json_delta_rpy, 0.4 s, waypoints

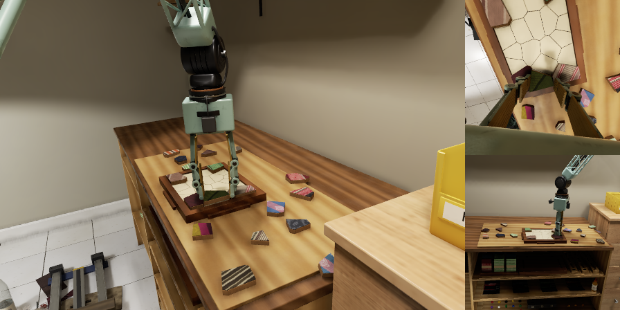R 497 561 864, 0 0 -100, 92 -40 0, 66. Base. Camera 229 -177 1230, 38 86 -33, 90 -42 -7

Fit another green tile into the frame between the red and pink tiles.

{"arm": {"position": {"x": -0.6, "y": 0.8, "z": 0.0}, "rotation": {"roll": -0.1, "pitch": 0.0, "yaw": 0.0}, "grip": 0.46}}
